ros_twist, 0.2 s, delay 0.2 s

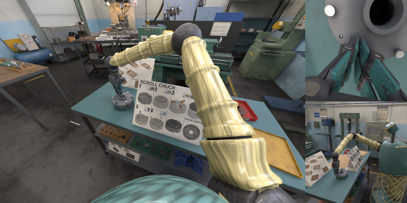R 862 -11 86, 1 2 -100, -49 87 1, 6. Base. Head -20 40. Camera 130 -30 555, 72 -27 -64, -35 -94 0

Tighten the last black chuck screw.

twist: {linear: {x: 0.000, y: 0.001, z: -0.002}, angular: {x: -0.01, y: 0.04, z: -2.12}}
gripper: {position: 0.004}
cmd_vel: {linear: {x: 0.000, y: 0.000}, angular: {z: 0.00}}
head: {pan: 0.00, tilt: 0.00}
